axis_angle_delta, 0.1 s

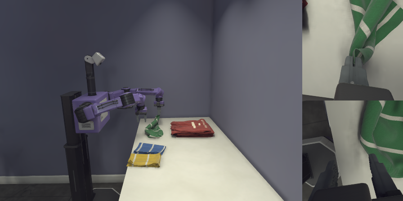R 401 169 933, -1 26 -97, 100 2 0, 53. L 551 416 922, -2 -10 -99, -97 24 -1, 2. Base. Camera 559 -1463 1456, -4 98 -21, 100 4 -3

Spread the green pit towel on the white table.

right position: 0.0 0.0 0.0
left position: -0.1 0.4 -0.1; rotation: -0.68 -0.60 0.41 7.0; gripper: 0.2
base: 0.0 0.0 0.0
